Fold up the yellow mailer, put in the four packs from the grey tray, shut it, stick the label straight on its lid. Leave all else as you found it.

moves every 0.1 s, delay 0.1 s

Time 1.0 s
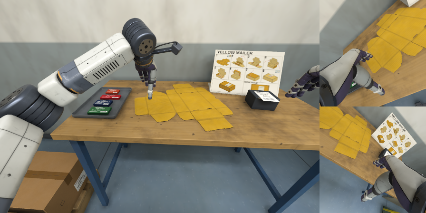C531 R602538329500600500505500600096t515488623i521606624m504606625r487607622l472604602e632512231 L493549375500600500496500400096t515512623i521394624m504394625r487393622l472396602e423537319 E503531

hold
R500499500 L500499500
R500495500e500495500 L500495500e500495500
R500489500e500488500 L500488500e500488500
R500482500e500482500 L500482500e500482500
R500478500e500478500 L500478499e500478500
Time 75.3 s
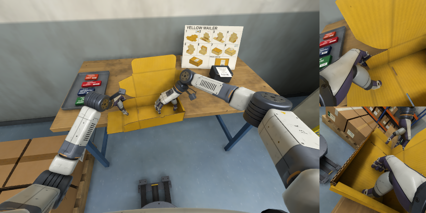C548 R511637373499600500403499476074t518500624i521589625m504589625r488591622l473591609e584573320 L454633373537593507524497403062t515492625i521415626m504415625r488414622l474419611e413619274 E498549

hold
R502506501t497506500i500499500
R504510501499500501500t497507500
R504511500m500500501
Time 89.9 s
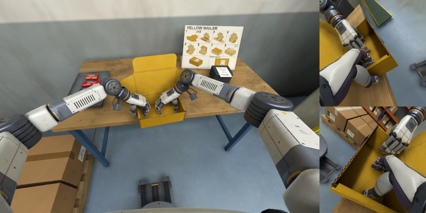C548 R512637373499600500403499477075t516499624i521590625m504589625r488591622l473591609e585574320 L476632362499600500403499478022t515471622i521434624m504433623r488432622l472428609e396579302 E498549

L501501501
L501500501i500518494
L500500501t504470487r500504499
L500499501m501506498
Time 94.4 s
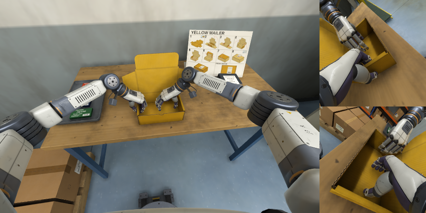C548 R512633374498600500401498486072t515503624i521590625m504590625r488591622l473591609e587572319 L473632367500600500401500487004t515463624i521444624m504443623r487443621l472442609e399579303 E498549

B543504501
B529503501
B514502500
hold
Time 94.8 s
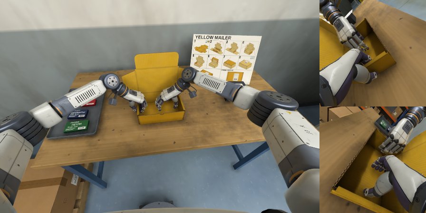C549 R512633373498600499401498486072t515503624i521590625m504590625r488591622l473591609e586572318 L473632366500600499401500487004t515463624i521444624m504443623r487443621l472442609e399579302 E498549

hold
Lr501500500
hold
hold
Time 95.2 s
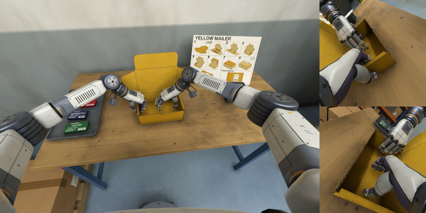C548 R512633374498600500401498486072t515503624i521590625m504590625r488591622l473591609e586572319 L473632367500600500401500487004t515463624i521443624m504443623r487443621l472442609e399579303 E498549

hold
hold
L501499500t500493498i500505499m501503499
L502498500500499500500t500499500i500501500m500501500
L503498500t500502500i500498500m500498500r500498500l500498500
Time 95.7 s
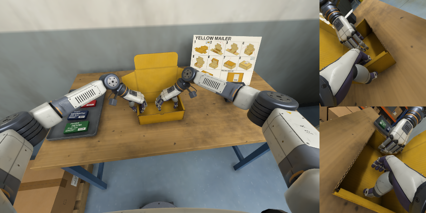C548 R512633374498600500401498486072t515503624i521590625m504590625r488591622l473591609e586572319 L473632367500600500401500487005t515463624i521443624m504443623r488443621l472442609e399579303 E498549

R500501500 L503497499t500500499i500500499m499500500r500499500l500499500
R501505501 L503496499t500502500i500498500m500498500r500497500l500497500
R502511502500499500500 L503497499500499500500t500499500i500500499m500500499r500499500l500499500
R503515503 L503498500t500508500i500492500m500493500r500492500l500492500
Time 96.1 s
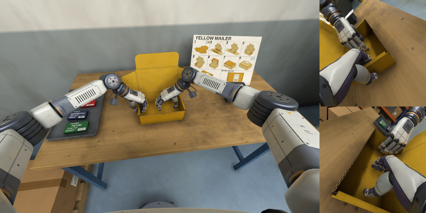C548 R512634374498600500401498486072t515503624i521590625m504590625r488591622l473591609e586572319 L474631366500600500401500486009t515466624i521442624m503442624r488441621l472441609e399579303 E498549

R503515503500499500500 L503495500500499500500t500508500i500493501m500493501l500491500
R503510502 L502482500i500493501m500493502r500493500
R503510500500499500500 L500469501l500496500
L500461502
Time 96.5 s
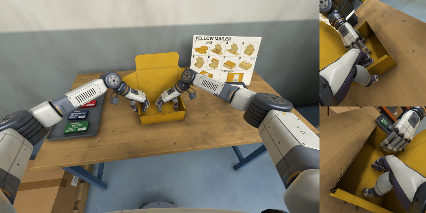C548 R513637376499600500401499485072t516503624i521590625m504590625r488591622l473591609e585574319 L475628367500600500401500485023t515473624i521434625m504435625r488433621l472432609e399578304 E498549

L499463502i500499500m500499500
Rt497500500 L496475499499498503500r499500500
L491488496498497507500
R503510501 L489497494498496510500
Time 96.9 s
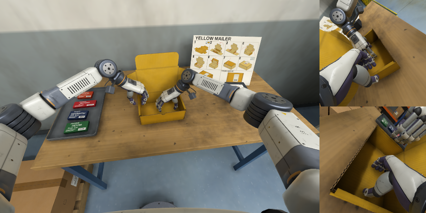C548 R513637375499600500401499484072t517504624i521590625m504590625r488591622l473591609e584574319 L474614366499600500401499484026t515474624i521433625m504433625r488432621l472430609e397572305 E498549

Rt496500500 L489499496498496510500
Rm501500501 L494503498e498492501
L498507501
Rm501500501 L501510501
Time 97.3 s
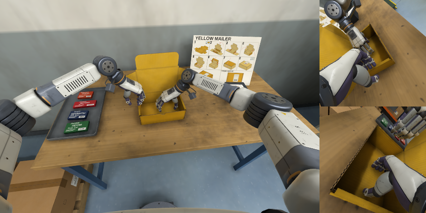C548 R513637376499600500401499484071t517504624i521590625m504590625r488591622l473591609e584574320 L470613364487599497403487479026t515474624i521433625m504433625r487432621l472430609e396568306 E498549

Rt495499501 L501511502
L501512502
Rt494499500 L501515502
L500517502500500501500
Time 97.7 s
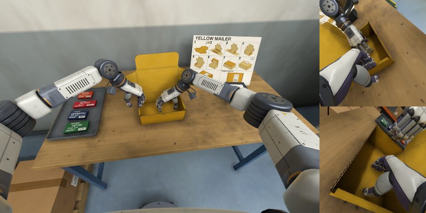C548 R513637376499600500401499485071t517504625i521590625m504590626r488591622l473591609e584574320 L470616364487599497403487479026t515474624i521433625m504433625r487432621l472430609e396569305 E498549

Rt494498499 L499521502
L497521502i500495502m500497501
L496521501i500493503m500495502
Rt495497499 L495520501i499491504m500493503
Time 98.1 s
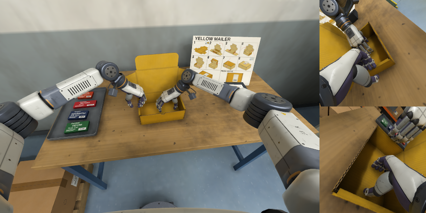C548 R513637376499600501401499484071t515505625i521590625m504591626r488591622l473591609e584574320 L471617365488599499403489479021t515474624i521439622m504437623r487432621l472430609e396571306 E498549

Rm499500500 Li499490504
Rt496497499 Li499488505m500492504
Li500487505m500491504
Rt496497500 Li500485505m501490504
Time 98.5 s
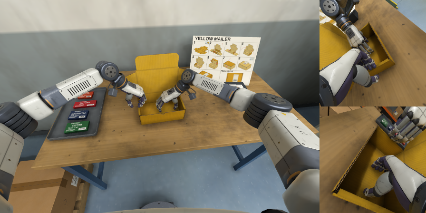C548 R513637376499600501401499484071t514504624i521590625m504590625r488591622l473591609e584574321 L471617365489599499403489479021t515474624i521439623m504436624r487432621l472430609e396571306 E498549

Li500484504
Rt497496500 Li500483503m500491503
Rm500501500 Li500482503m500492503
L496520502
